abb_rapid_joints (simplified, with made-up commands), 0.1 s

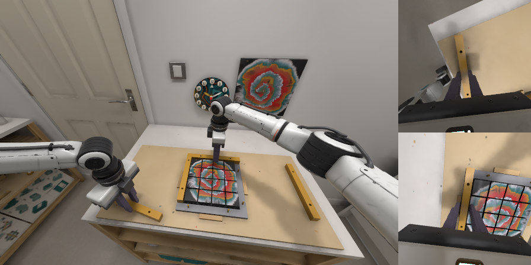R joints 79 10 -79 55 76 -91 -39, 582 -79 896, 0 0 -100, -99 11 0, 31. L joints 101 56 -117 123 85 -72 -43, 370 237 883, 0 0 -100, 95 -32 0, 21. Torso joints 387. Base. Head 0 38. Camera 156 0 1368, 79 0 -61, 0 -100 0
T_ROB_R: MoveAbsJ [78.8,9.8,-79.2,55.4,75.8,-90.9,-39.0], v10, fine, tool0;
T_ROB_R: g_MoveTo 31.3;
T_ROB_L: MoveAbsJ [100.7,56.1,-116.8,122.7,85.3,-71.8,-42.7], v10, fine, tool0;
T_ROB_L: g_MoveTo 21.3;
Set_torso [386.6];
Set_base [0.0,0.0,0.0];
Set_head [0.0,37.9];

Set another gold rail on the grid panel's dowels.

T_ROB_R: MoveAbsJ [78.8,9.8,-79.2,55.3,75.8,-90.9,-39.0], v10, fine, tool0;
T_ROB_R: g_MoveTo 36.3;
T_ROB_L: g_MoveTo 12.3;
Set_head [-0.1,38.0];
